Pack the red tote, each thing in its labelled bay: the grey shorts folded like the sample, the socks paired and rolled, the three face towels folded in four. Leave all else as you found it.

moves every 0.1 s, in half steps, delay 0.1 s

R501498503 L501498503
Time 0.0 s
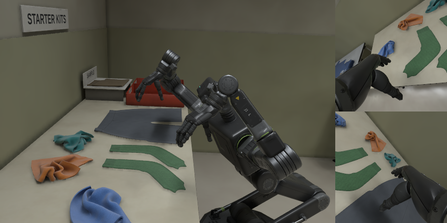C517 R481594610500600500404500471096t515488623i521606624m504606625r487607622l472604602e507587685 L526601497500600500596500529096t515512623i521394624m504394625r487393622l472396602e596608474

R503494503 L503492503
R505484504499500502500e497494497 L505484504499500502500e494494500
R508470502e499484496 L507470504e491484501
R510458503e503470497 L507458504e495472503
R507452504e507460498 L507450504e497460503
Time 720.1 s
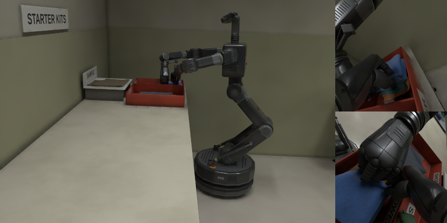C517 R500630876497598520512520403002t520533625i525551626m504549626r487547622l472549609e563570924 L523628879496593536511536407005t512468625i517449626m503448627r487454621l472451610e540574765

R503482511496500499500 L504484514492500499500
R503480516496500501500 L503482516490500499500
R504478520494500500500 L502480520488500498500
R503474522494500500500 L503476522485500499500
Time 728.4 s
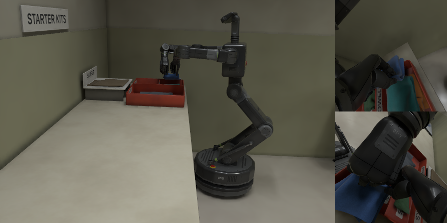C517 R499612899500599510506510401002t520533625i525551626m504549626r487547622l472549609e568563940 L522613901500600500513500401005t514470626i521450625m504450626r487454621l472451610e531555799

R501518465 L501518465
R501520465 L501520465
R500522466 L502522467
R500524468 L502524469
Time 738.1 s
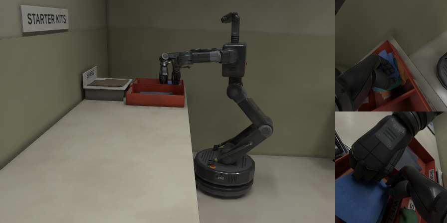C517 R499630880500599510507510401002t520533625i525551626m504549626r487547622l472549609e564571928 L525631877500600500494500400014t514467624i521439625m504438625r488442621l472440610e534564779

R501496496t496498498i497511500m500511500r499516500l499516501 L503492499t501505500i500496500m500496500r500492500l501493500
R501494496t496494499i499512499m500514499r500513500l500512500 L503490499i500496500l500493499
R502494494t497493500i498512499m500512499 L503492499t500503500r500495500
R504494495t498495500r501506500l501505499 L501492498r500498500
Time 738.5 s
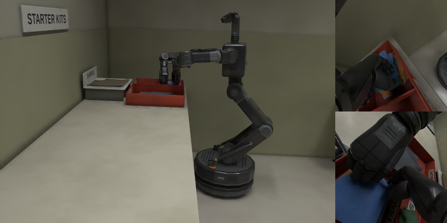C517 R499630879500599510507510401014t516532624i522560626m504560626r487560622l472563610e564571927 L525630877500600500494500400022t515471624i521435625m504435625r487435621l473434609e534563778

R504496495t499499500i499502500m500502500r500504500 L501490498l500499500
R503496497t500501500i500499500 L503490499
R503494497 L503490499
R503494497m500499500 L503492499
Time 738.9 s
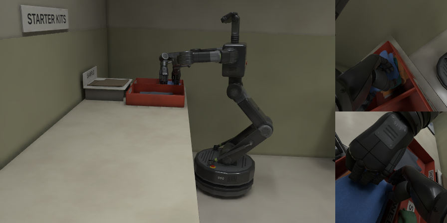C517 R499629878500599510507510401024t515528624i521566625m504566625r487566622l473567609e564571927 L525629876500600500494500400024t515473624i521434625m504434625r487433621l473431609e534563778

R503482497 L501480498
R503468499 L503466497
R502446501 L502448494e502472492
R504436501 L502440492e503468490
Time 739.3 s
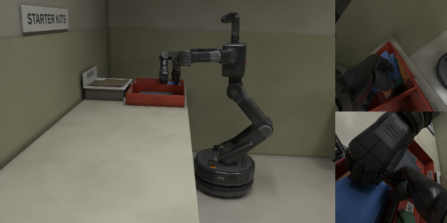C517 R499627877500599510507510401022t515528624i521566625m504566625r487566622l473568609e564570927 L524627876500600500494500400024t515473624i521434625m504434625r487433621l473431609e534561777

R499424510497504501500 L499432483501496503500e508464475
R491422520494510500500 L495426471500492506500e513462466
R484424530491514501500 L490426459500490513500e520462452
R483434534489516501500 L488434454499488515500e523462455
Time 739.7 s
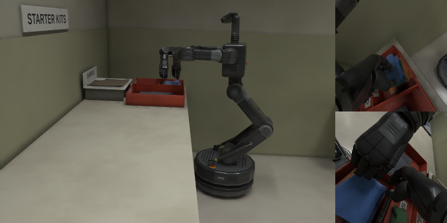C517 R498614879500600509504509400022t515528624i521566625m504565625r487566622l473568609e564564929 L524614872498600500496500400024t515473624i521434625m504434625r487433621l473431609e536555772

R485454533489514501500 L490454455500488513500
R486464529489514501500 L490464461500490513500
R490482524494510500500 L493480470499492508500
R492486518496508501500 L496486480498494506500
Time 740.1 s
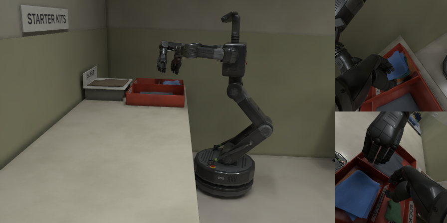C517 R494604884500600502495502400022t515528624i521566625m504565625r487566622l473568609e565559932 L521604864489599500504501400024t515473624i521434625m504434625r487433621l473431609e540549764

L499492489499496504500
R501496504
hold
hold
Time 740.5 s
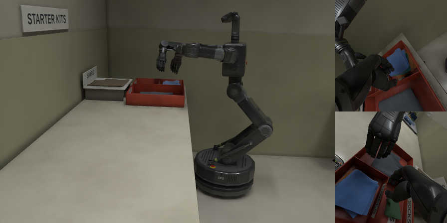C517 R493602886500600500491500400022t515528624i521566625m504565625r487566622l473568609e565559933 L520602861486599499507500400024t515473624i521434625m504434625r487433621l473431609e542548761

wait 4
R506498502
hold
hold
hold
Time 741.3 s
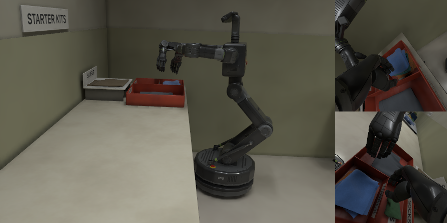C517 R493602886500600500491500400022t515528624i521566625m504565625r487566622l473568609e565559933 L520602861486599499507500400024t515473624i521434625m504434625r487433621l473431609e542548761

R507498504498502499500t500495500i500504500m500504500r500505500l500505500e499510510 Le497510501
R513500511496502501500t500490500i500510500m500510500r500510500l500510500
R521502519491504501500t500485500i500514500m500515500r500514500l500515500
R527502526489504501500t500483500i500517500m500516500r500516500l500516500
